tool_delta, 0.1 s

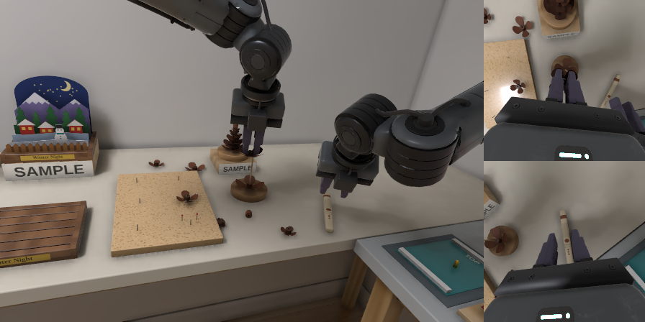R 216 286 548, 12 81 57, 98 1 -21, 30. L 43 233 602, 0 93 37, 100 -1 1, 11. Base. Camera 354, 4 41 91, 100 -10 0

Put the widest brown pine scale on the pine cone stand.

R500500500500500500500 L499508505499501503498 B500500500
